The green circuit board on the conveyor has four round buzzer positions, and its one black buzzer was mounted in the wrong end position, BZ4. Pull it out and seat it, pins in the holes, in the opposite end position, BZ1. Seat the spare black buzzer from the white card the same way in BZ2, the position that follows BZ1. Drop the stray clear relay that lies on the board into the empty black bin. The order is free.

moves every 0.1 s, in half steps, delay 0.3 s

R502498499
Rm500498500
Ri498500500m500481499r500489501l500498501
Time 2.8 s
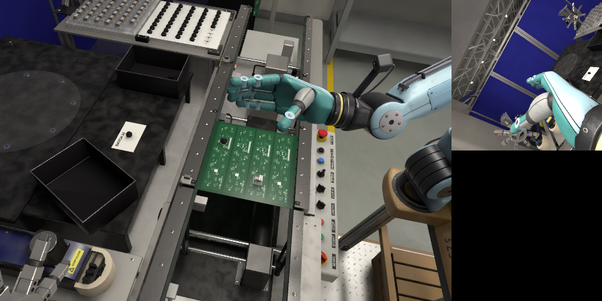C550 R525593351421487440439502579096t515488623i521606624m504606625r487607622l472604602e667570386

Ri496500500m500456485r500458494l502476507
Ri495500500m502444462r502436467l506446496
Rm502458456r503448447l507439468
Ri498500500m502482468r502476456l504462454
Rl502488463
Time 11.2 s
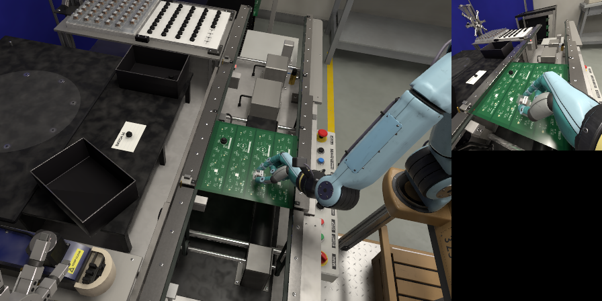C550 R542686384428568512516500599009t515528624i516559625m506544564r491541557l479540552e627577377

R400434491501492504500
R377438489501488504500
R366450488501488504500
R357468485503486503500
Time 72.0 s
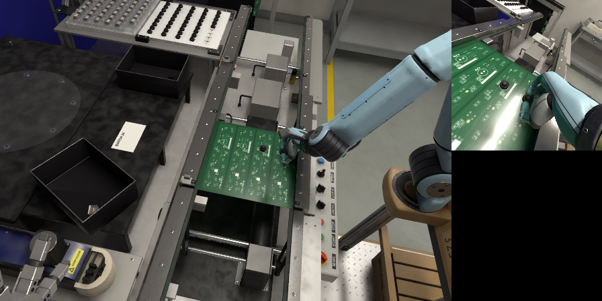C550 R563698413474597502506499600009t518530606i518563609m507545563r490543556l478542551e635573390

Rt500497500
Rt500499500
hold
R500484500t499498500i499504500m500499503r500499502l500499501
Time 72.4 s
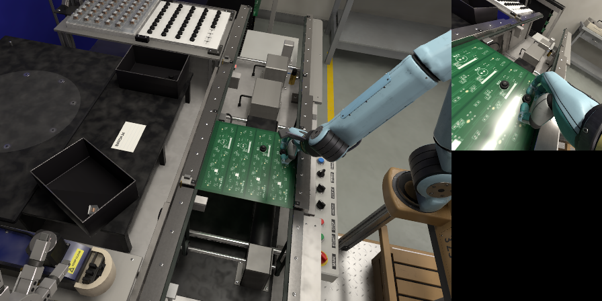C550 R563698413474597502506499600013t518527607i518565609m507545563r490543556l478542551e635573390

R499458498t499494501i499507499m500499506r500498505l500500503
R488428502500502510500t498491500i498510499r500499504l500499504
R473410504502504524500t498489502i498510501m500500506r500497504l501497504
R454406509503504539500t498489507i498510506m500500506r500498504l501498505
R440416512503506549500i499508508
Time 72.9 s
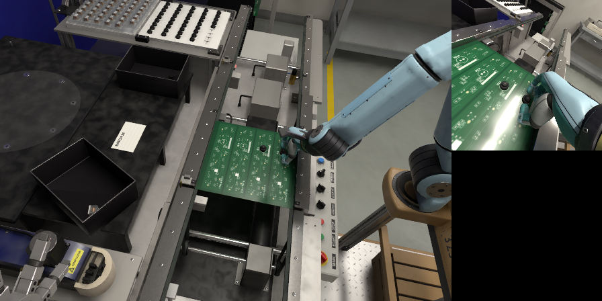C550 R563696413474597502506499600017t517524607i517570608m507544566r490542558l478541552e637573389

R435430512503506549500
R435440512504506546500t499498502r500500502l500500502
R444450510503504539500t500499502
R455460508503502529500t500499501
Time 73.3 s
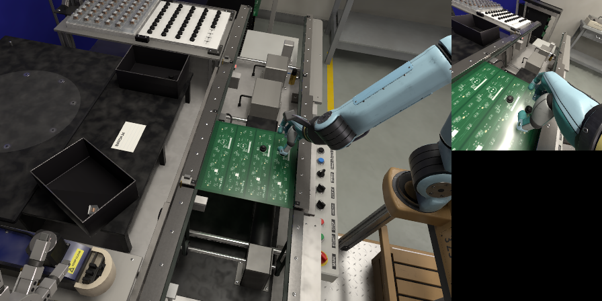C550 R557682414459591504508499600036t515511613i515583614m507543573r490540563l479539558e647571388

R468472505501502520500r500501501
hold
hold
hold
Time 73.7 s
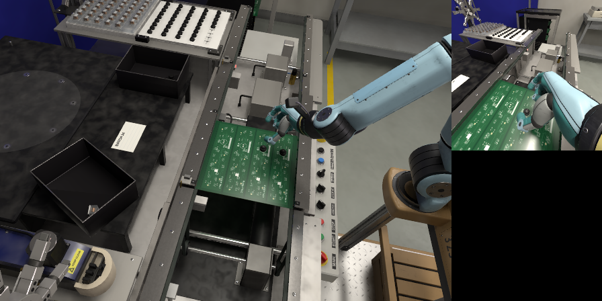C550 R546673416440579507511500599039t515509616i515584616m507543574r490540565l478539560e647571388

hold
hold
hold
hold
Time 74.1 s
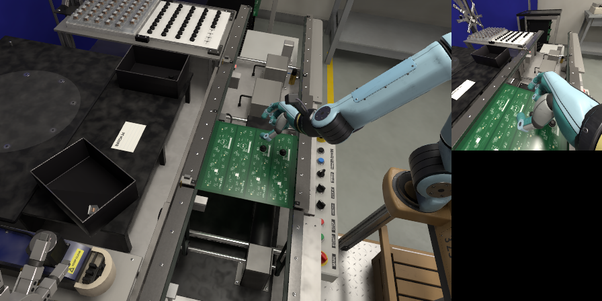C550 R544672417437577507512500599040t515509615i515584616m507543574r490540566l478539560e647571388

hold
hold
hold
hold
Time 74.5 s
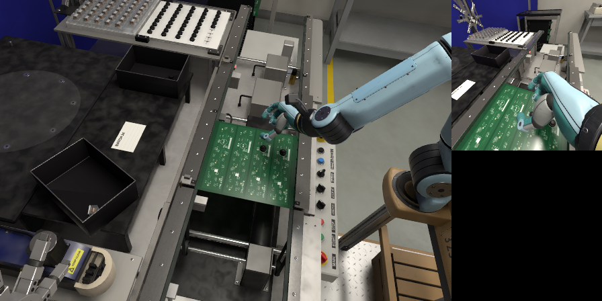C550 R544672417437577507512500599040t515509615i515584616m507543574r490540566l478539560e646571388

hold
hold
hold
hold
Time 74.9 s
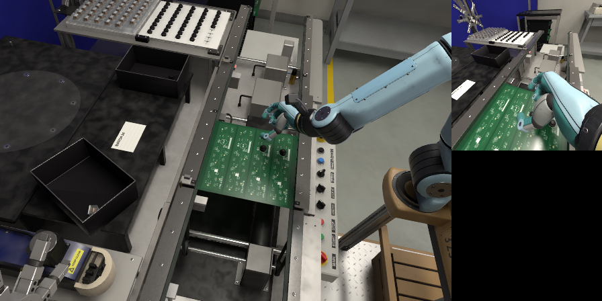C550 R544672417437577507512500599040t515509615i515584616m507543574r490540566l478539560e646571388

done
